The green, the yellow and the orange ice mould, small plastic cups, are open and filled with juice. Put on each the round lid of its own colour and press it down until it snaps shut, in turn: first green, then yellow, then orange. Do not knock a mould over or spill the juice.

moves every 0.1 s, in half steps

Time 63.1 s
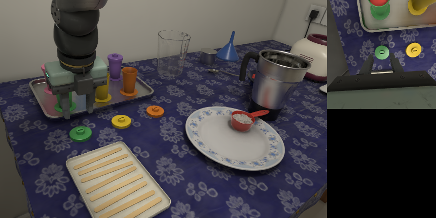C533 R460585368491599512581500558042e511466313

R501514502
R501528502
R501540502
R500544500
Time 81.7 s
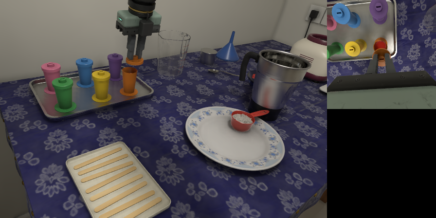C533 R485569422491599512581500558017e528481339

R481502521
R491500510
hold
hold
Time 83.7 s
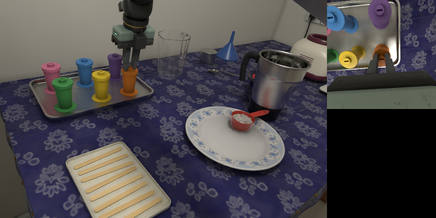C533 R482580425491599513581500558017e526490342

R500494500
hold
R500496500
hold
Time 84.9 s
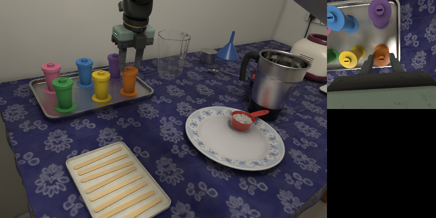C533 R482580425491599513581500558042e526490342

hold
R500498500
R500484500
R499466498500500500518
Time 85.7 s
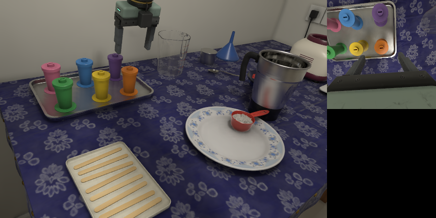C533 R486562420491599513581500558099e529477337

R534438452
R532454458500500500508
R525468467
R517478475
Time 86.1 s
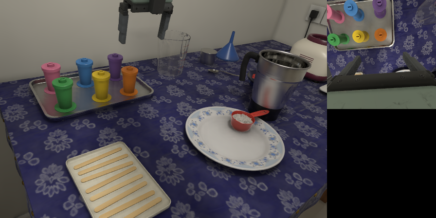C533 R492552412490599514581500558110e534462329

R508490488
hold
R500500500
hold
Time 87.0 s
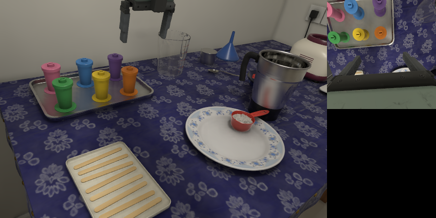C533 R492551411491599513581500558110e535461327

done
